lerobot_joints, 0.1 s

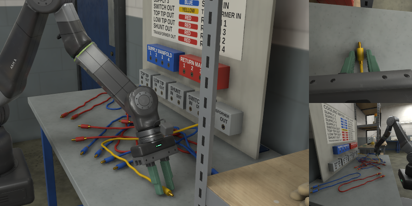R joints 38 42 92 -34 30 69, 444 -446 15, 9 -43 -90, -98 -19 0, 25. Torso joints 366. Base. Camera 60 -1128 498, 44 84 -31, 89 -46 1
{"j1.pos": 37.8, "j2.pos": 42.3, "j3.pos": 91.9, "j4.pos": -34.5, "j5.pos": 30.0, "j6.pos": 68.9, "grip.pos": 23, "t1.pos": 365.5, "forward.pos": 0.0, "left.pos": 0.0, "turn_left.pos": 0.0}

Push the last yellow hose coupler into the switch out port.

{"j1.pos": 37.7, "j2.pos": 42.3, "j3.pos": 92.3, "j4.pos": -36.0, "j5.pos": 30.0, "j6.pos": 70.8, "grip.pos": 0, "t1.pos": 365.5, "forward.pos": -0.1, "left.pos": 0.0, "turn_left.pos": 0.0}
